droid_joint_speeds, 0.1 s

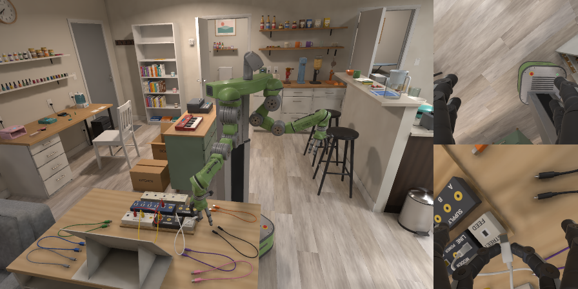R joints 59 0 77 17 37 -129 -17, 278 -599 894, -21 4 -98, 98 6 -21, 126, tips 18 -83 142, 18 82 143, -18 13 146, -18 -13 145. L joints 34 -40 96 62 75 -165 132, 363 384 990, 0 0 -100, 0 -100 0, 126, tips 18 74 147, 18 -74 147, -18 -74 147, -18 74 147. Torso joints 735. Base. Camera 1136 -1108 1775, -72 55 -43, 62 79 -4

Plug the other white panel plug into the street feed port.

[-0.30, -0.08, -0.25, 0.27, 0.08, 0.52, 0.91, 0.00, 0.000, 0.000, 0.000, 0.000, 0.000, 0.000, 0.000, 0.000, 0.000, 0.000, 0.000, 0.000, 0.00, -0.01, 0.00, 0.00, 0.00, 0.00, 0.00, 0.00, 0.000, 0.000, 0.000, 0.000, 0.000, 0.000, 0.000, 0.000, 0.000, 0.000, 0.000, 0.000, 0.000, 0.000, 0.000, 0.00]
